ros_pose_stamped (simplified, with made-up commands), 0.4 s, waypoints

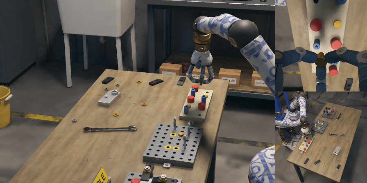R 345 -429 125, -1 -1 -100, 69 -72 0, 15, tips 0 -16 132, 13 8 132, -13 7 132. Base. Camera 597 1322 944, 1 -90 -44, -100 0 -2
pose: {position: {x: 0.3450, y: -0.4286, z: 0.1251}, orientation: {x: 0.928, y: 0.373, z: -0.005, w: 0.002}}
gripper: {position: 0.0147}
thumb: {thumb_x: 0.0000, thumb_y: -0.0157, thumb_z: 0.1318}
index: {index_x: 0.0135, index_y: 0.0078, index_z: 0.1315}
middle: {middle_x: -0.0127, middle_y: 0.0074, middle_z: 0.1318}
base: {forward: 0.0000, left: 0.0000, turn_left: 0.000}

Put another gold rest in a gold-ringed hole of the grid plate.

pose: {position: {x: 0.3956, y: -0.2966, z: 0.1237}, orientation: {x: 0.942, y: 0.335, z: -0.006, w: -0.002}}
gripper: {position: 0.0003}
thumb: {thumb_x: 0.0000, thumb_y: -0.0087, thumb_z: 0.1277}
index: {index_x: 0.0048, index_y: 0.0028, index_z: 0.1256}
middle: {middle_x: -0.0032, middle_y: 0.0016, middle_z: 0.1256}
